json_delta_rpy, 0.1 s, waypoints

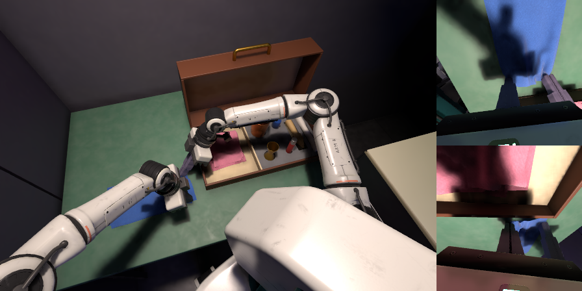R 485 2 843, 6 53 -85, -93 34 15, 2. L 388 38 836, -4 -22 -98, 95 -30 3, 0. Base. Camera 123 88 1584, 44 -29 -85, -56 -83 -1

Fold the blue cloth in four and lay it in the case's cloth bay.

{"right": {"position": {"x": 1.3, "y": -0.1, "z": -0.8}, "rotation": {"roll": -0.1, "pitch": 0.2, "yaw": 0.0}, "grip": 0.00}, "left": {"position": {"x": 0.0, "y": 0.9, "z": -2.0}, "rotation": {"roll": 0.3, "pitch": 0.2, "yaw": -0.1}}}
